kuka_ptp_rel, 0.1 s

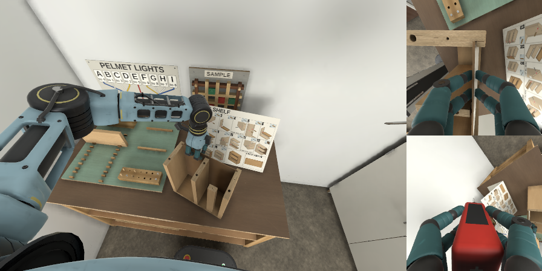R joints 144 104 -92 131 -85 101 67, 366 -401 628, 63 1 -78, -60 65 -48, 33, tips 19 -23 130, 19 26 130, -19 24 130, -19 -25 131. L joints 85 24 -105 89 88 -76 -136, 459 79 266, -7 4 -100, 93 -36 -8, 0, tips 19 7 130, 19 -6 130, -19 -6 130, -19 7 130. Torso joints 923. Base. Head 8 52. Camera 128 7 816, 61 9 -79, 14 -99 0

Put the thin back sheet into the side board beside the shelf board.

R: PTP_REL {A1 0.03, A2 0.06, A3 0.03, A4 0.02, A5 0.02, A6 0.04, A7 -0.03}
R: GRIP(18.7)
L: PTP_REL {A1 -0.04, A2 -0.05, A3 0.01, A4 -0.04, A5 0.12, A6 -0.11, A7 -0.03}
L: GRIP(2.2)
L: SET_thumb({thumb_x 0.0, thumb_y 2.5, thumb_z 0.1})
L: SET_index({index_x 0.0, index_y -2.2, index_z 0.2})
L: SET_middle({middle_x 0.0, middle_y -2.2, middle_z 0.3})
L: SET_ring({ring_x 0.0, ring_y 2.5, ring_z 0.3})
